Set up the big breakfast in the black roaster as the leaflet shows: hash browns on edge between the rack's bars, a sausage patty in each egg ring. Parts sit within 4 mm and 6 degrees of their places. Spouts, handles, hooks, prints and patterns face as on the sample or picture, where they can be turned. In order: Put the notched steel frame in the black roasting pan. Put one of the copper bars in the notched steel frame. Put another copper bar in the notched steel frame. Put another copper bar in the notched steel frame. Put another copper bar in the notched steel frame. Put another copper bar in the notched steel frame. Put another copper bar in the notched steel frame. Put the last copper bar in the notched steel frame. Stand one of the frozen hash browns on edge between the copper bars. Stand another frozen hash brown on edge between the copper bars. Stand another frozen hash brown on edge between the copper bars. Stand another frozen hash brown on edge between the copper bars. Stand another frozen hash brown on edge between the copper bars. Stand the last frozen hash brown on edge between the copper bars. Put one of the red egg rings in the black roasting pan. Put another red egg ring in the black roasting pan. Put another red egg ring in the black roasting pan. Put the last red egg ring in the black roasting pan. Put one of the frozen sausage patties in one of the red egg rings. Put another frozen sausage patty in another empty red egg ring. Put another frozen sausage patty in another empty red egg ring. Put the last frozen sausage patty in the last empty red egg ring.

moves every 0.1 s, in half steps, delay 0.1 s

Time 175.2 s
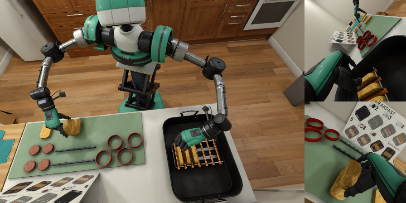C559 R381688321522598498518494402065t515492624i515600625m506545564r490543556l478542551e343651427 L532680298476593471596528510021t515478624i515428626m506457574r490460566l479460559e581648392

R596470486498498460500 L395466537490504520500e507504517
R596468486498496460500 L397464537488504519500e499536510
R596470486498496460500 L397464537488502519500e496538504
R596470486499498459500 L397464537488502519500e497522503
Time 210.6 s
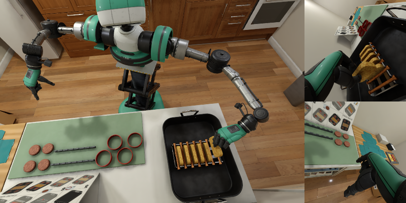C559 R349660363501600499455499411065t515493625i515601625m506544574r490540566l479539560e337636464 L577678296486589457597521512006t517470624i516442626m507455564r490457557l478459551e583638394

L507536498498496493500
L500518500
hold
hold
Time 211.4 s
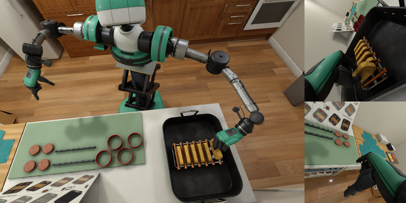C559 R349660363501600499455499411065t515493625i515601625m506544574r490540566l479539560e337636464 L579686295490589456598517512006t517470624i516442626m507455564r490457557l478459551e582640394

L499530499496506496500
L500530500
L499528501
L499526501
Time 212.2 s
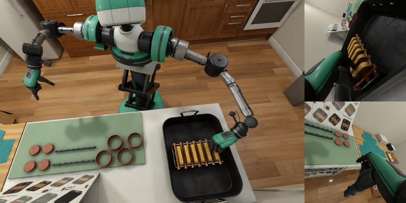C559 R349660363501600499455499411065t515493625i515601625m506544574r490540566l479539560e337636464 L578696294490588454599515508007t516470624i516442626m507455564r490457557l478459551e582644393

Lt500501500i500499500
Lt500502500i500498500
Lt500502500i500498500
Lt500503500i499497500
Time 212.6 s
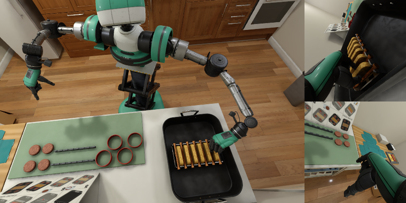C559 R349660363501600499455499411065t515493625i515601625m506544574r490540566l479539560e337636464 L578697295490588454599515508010t516472624i516439626m507455564r490457557l478459551e582644393

Lt500501500i499497500m500500501r500500501
Lt500499500i500496499m500501505r500502504l500501504
Lt500498500
Li500498500m500501503
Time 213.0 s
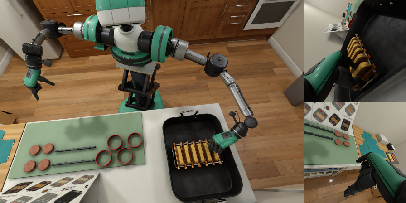C559 R349660363501600499455499411065t515493625i515601625m506544574r490540566l479539560e337636464 L578697295490588454599515508012t516473624i516436625m507456567r490459559l478459553e582644393

Lm500500502r500500502
Lm500500501r500500501
hold
Ll501501500
hold
L500492500
L500482500
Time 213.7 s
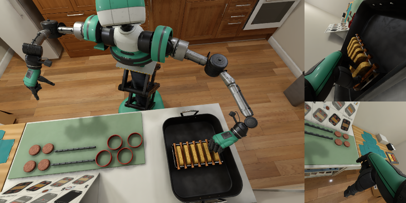C559 R349660363501600499455499411065t515493625i515601625m506544574r490540566l479539560e337636464 L578696295490588454599515508012t516472624i515434626m507456569r490459561l478460555e582644393

L499470501t499506500i499494500m500500502r500500502l500500502
L493466502t499511500i499489500
L475466504t499515500i500485500m500501503r500500502l501501502
L450470509t500517500i500484500m500500502r500500502l500500502
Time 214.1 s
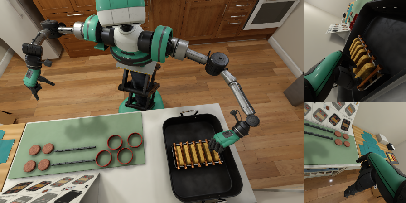C559 R349660363501600499455499411065t515493625i515601625m506544574r490540566l479539560e337636464 L578692295490588454599515508020t515478624i515428626m507457571r490459563l478461557e582642394

L423474512t500518500i500483500m499500503r500500502l500500502
L403480516501500499500t500518500i500483500r500500502
L393484518500500497500t500514500i500487499
L392488519500500497500
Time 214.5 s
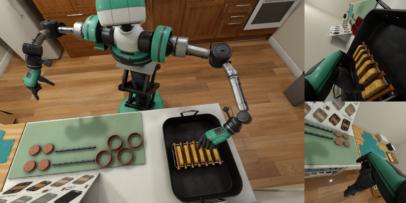C559 R349660363501600499455499411065t515493625i515601625m506544574r490540566l479539560e337636464 L564686296491588454599514508054t515500625i515405626m506457574r490460565l478461559e584631398

L392490519500500497500
L392490516
L392490516500500497500
L392490516501500496500
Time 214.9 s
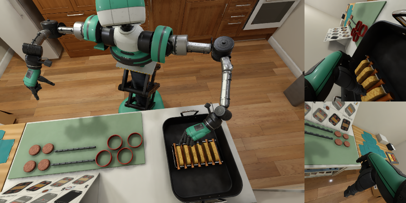C559 R349660363501600499455499411065t515493625i515601625m506544574r490540566l479539560e337636464 L543684300494589454599511509064t515508624i515401626m506457574r490460566l478461559e584624401

L392490516
L389490516500500497500
L392492516500500497500
L399492514500498497500e487646467
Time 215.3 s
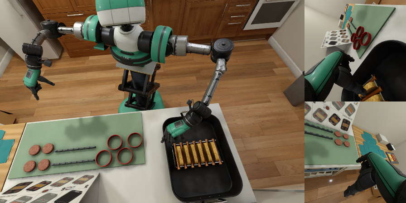C559 R349660363501600499455499411065t515493625i515601625m506544574r490540566l479539560e337636464 L521682303497589455599508509064t515508624i515401626m506457574r490460566l478461559e583627398

L407492511500494497500
L393486509
L392498513500498497500
L393506515501498496500
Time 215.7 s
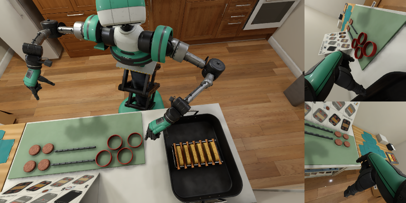C559 R349660363501600499455499411065t515493625i515601625m506544574r490540566l479539560e337636464 L500681306499589455599506511064t515508624i515401626m506457574r490460566l478461559e578653390

L402514514
L416526513500500497500
L434540511500500497500
L451552507
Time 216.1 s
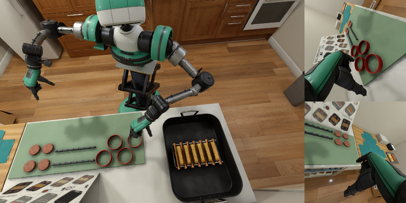C559 R349660363501600499455499411065t515493625i515601625m506544574r490540566l479539560e337636464 L482683308502590456599504511064t515508624i515401626m506457574r490460566l478461559e567664379

L468554503500498497500
L483546501
L493530502
L499514501
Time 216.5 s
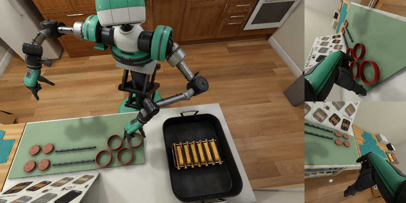C559 R349660363501600499455499411065t515493625i515601625m506544574r490540566l479539560e337636464 L472694309504590456599501512064t515508624i515401626m506457574r490460566l478461559e561670377

hold
hold
L500506500
L501514499
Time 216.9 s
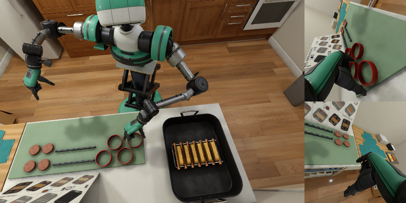C559 R349660363501600499455499411065t515493625i515601625m506544574r490540566l479539560e337636464 L472696310504590456599502512064t515508624i515401626m506457574r490460566l478461559e561671378

L501522499
L500526500501500501500
L500526500
L500522500
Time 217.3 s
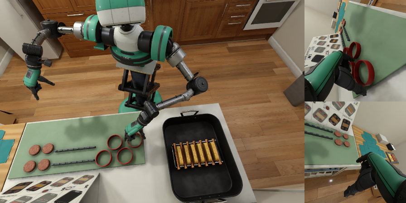C559 R349660363501600499455499411065t515493625i515601625m506544574r490540566l479539560e337636464 L472700310504590456599502512064t515508624i515401626m506457574r490460566l478461559e562672379

L500518500
L500514500
L500508500
hold
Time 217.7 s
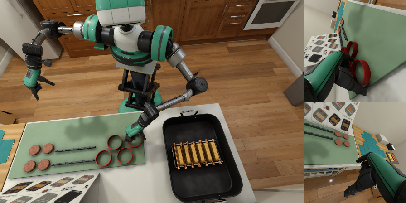C559 R349660363501600499455499411065t515493625i515601625m506544574r490540566l479539560e337636464 L472704309504590457599502512064t515508624i515401626m506457574r490460566l478461559e562673380

hold
Lt500497500i501500500
Lt500495500i500502500
hold
Lt500496500
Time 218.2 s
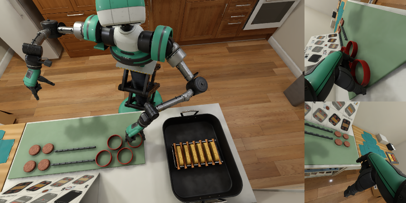C559 R349660363501600499455499411065t515493625i515601625m506544574r490540566l479539560e337636464 L472704309503590457599502512059t515505625i515403626m506457574r490460566l478461559e561673380

Lt500497501i500496499
Lt500495501i500498499m501500497r500500498l501500498
Li500499500r500500497
Li500501500m500500497r500500497l501500497
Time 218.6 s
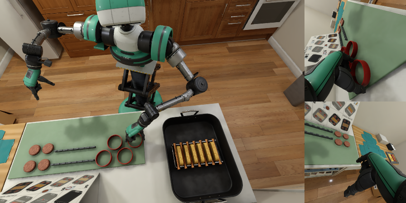C559 R349660363501600499455499411065t515493625i515601625m506544574r490540566l479539560e337636464 L472704309503590456599502512057t515502625i515404627m506457573r490460565l479461558e561673380

Lm500500497r500500497
Lt500498500m500500497r500500497l500499498
Lt500497500i500503500r500499498
Li500503501m500499498r500499498l500499499
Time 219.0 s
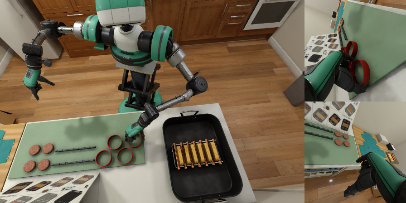C559 R349660363501600499455499411065t515493625i515601625m506544574r490540566l479539560e337636464 L472704309504590457599502512055t515501625i515404626m506457569r490460561l479460555e561673380

L500492500t500497500i500503501
L500478500
L503458500
L506442500
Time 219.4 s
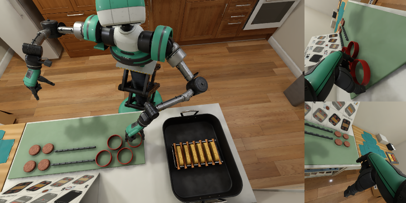C559 R349660363501600499455499411065t515493625i515601625m506544574r490540566l479539560e337636464 L472701309503590456599502512056t515501624i515404627m506456567r490459560l479460555e561672379

L517428493500498500500
L532422485500494500500
L552424477500490500500
L570438469500488500500
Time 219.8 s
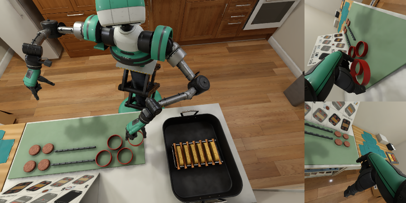C559 R349660363501600499455499411065t515493625i515601625m506544574r490540566l479539560e337636464 L476687307504590456599502514056t515501624i515404627m506456567r490459560l479460555e563668377

L587454459501484499500
L599470454500480497500
L605482451499478499500
L608492451500478500500
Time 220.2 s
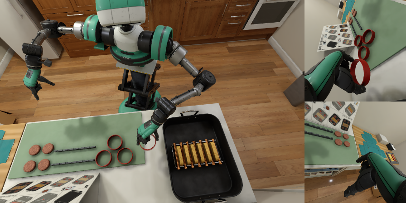C559 R349660363501600499455499411065t515493625i515601625m506544574r490540566l479539560e337636464 L495679299510590457597501526056t515501624i515404627m506456567r490459560l479460555e569661380

L609498450500478500500
L609500450500478500500
L607500448499478499500
L607500448499478499500
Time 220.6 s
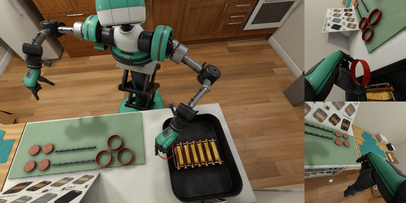C559 R349660363501600499455499411065t515493625i515601625m506544574r490540566l479539560e337636465 L517678289516590459591502540056t515501624i515404627m506456567r490459560l479460555e575655385

L609500450499478499500
L609500450500478500500
L609502450500476500500
L607500448499476499500
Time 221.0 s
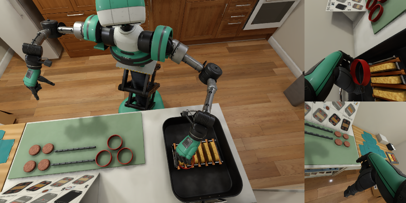C559 R349660363501600499455499411065t515493625i515601625m506544574r490540566l479539560e337636464 L539679279522590462584502554056t515501624i515404627m506456567r490459560l479460555e576653386

L609504450499478499500
L608508451499478499500t499496500
L605520451499478499500
L598532453500478497500
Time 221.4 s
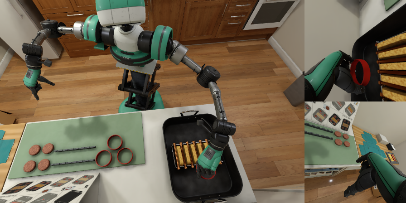C559 R349660363501600499455499411065t515493625i515601625m506544574r490540566l479539560e337636464 L561680270528590466575502566056t515501624i515404627m506456567r490459560l479460555e573654382

L583548458500480497500
L560560468499482499500
L540562479499484499500
L521552489499488499500
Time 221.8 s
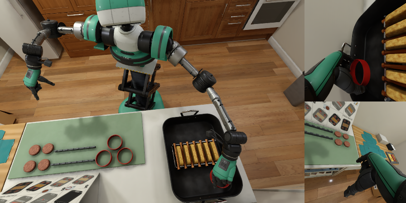C559 R349660363501600499455499411065t515493625i515601625m506544574r490540566l479539560e337636464 L577691262532590470565502576055t514500624i515404627m506456567r490459560l479460555e567656375

L507534495
L500516500499496499500
hold
hold
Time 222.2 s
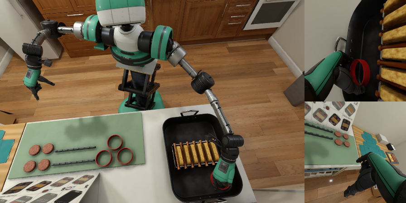C559 R349660363501600499455499411065t515493625i515601625m506544574r490540566l479539560e337636464 L579697262534590472562502579055t514500624i515404627m506456567r490459560l479460555e565659375

hold
L499506501
L499514501
L499524501
L499528501499502501500
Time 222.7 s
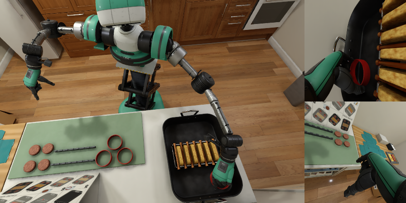C559 R349660363501600499455499411065t515493625i515601625m506544574r490540566l479539560e337636464 L578698262534590471562502579055t514500624i515404627m506456567r490459560l479460555e566659375

L499530501
L500524500
L500520500
L500514500t500497500
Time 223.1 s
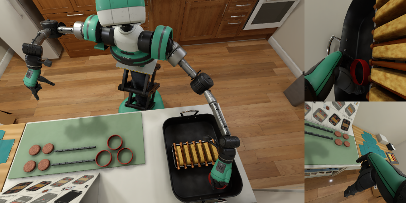C559 R349660363501600499455499411065t515493625i515601625m506544574r490540566l479539560e337636464 L578704262533590471562502578055t514500624i515404627m506456567r490459560l479460555e565661376

L500508500t500499500i500501500
Lt500501500i500499500
Lt500501500i500498500
Lt500502500
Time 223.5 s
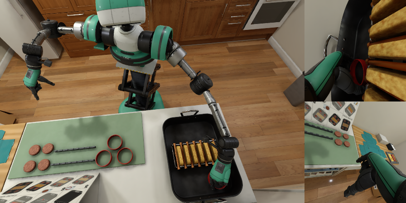C559 R349660363501600499455499411065t515493625i515601625m506544574r490540566l479539560e337636464 L578706262533590471562502578057t514501624i515403626m506456567r490459560l479460555e564662375

Li500499500
hold
Lt500501500m500500501r500500501
Lt500504500i500498499m500501504r500500502l500500502
Lm500501505r500500503
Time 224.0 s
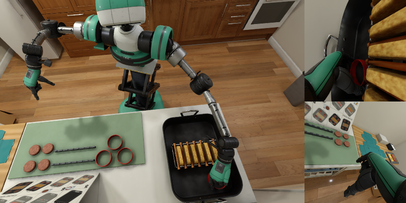C559 R349660363501600499455499411065t515493625i515601625m506544574r490540566l479539560e337636464 L578706262533590471562502578059t514503624i515402626m506456567r490459560l479460555e564662375

Li500499500m500500504r500500503
Lm500500503l500500502
Lr500500502
Lt501500501
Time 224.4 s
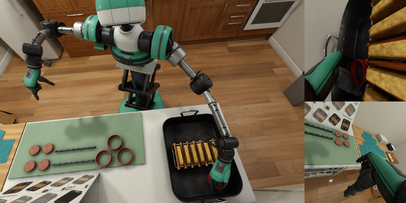C559 R349660363501600499455499411065t515493625i515601625m506544574r490540566l479539560e337636464 L578706262533590471562502578064t514507624i515400625m506457573r490459563l478460557e564662375

Lr500500502e507488501
Li500499500r500501501l500501501e514478502
L501500501t500499500r500501501e517472502
Le514474499
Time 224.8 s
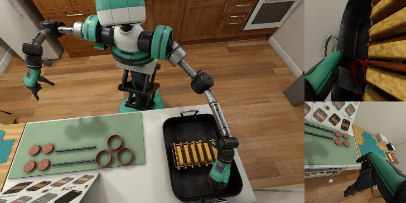C559 R349660363501600499455499411065t515493625i515601625m506544574r490540566l479539560e337636464 L578706262534590471562502578064t515507624i515400626m506457574r490459566l478460558e566660376

Ll501500501e511472499
L499500501501500501500e508472500
Le507474498
Le507476498
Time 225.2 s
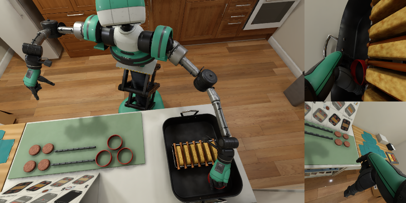C559 R349660363501600499455499411065t515493625i515601625m506544574r490540566l479539560e337636464 L578706262534590471562502578063t515507624i515401626m506457574r490460566l479461560e568654376

L500500500e506476500
Le504478498
L499500501e503478497
Le503480497
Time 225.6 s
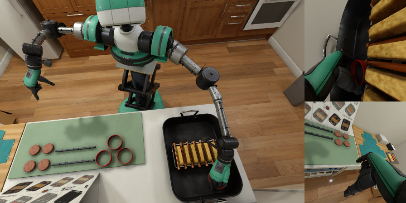C559 R349660363501600499455499411065t515493625i515601625m506544574r490540566l479539560e337636464 L578706262534590471562502578063t515507624i515401626m506457574r490460566l479461560e569649375

L499500501e501480496
Le501482496
hold
hold
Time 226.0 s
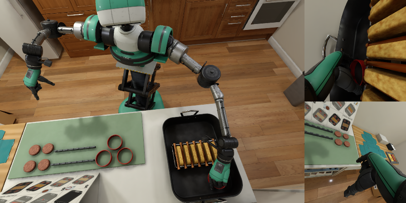C559 R349660363501600499455499411065t515493625i515601625m506544574r490540566l479539560e337636464 L578706262534590471562502578063t515507624i515401626m506457574r490460566l479461560e570645375

L500500500
hold
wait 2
L501482499
L501462499
